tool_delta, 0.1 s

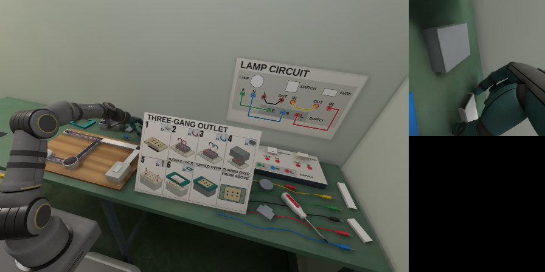R -280 588 828, 59 79 -17, 28 0 96, 31, tips 13 9 104, 13 69 105, 5 37 61. Base. Camera 600, 5 58 81, 100 -8 0

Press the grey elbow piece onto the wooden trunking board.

R499499499500500500501t500500500i500499500m500500501 B500500500
